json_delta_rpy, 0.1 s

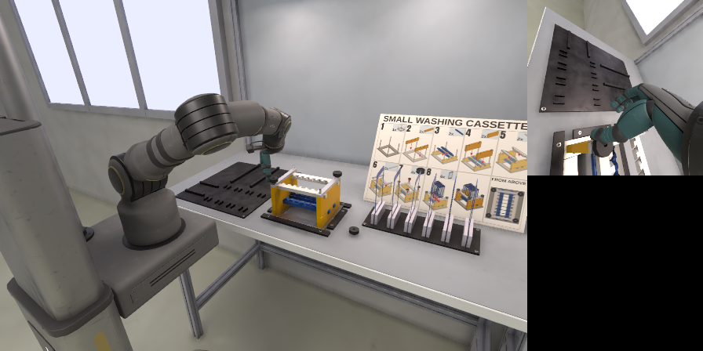R 429 -90 129, 0 0 -100, 68 73 0, 50, tips 21 5 105, 18 68 105, 3 68 105. Base. Camera -281 -596 502, 74 54 -40, 56 -82 -8

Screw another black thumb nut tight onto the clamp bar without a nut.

{"arm": {"position": {"x": 1.7, "y": -4.6, "z": -0.9}, "grip": 0.48, "thumb": {"thumb_x": 1.5, "thumb_y": 1.7, "thumb_z": 0.1}}}
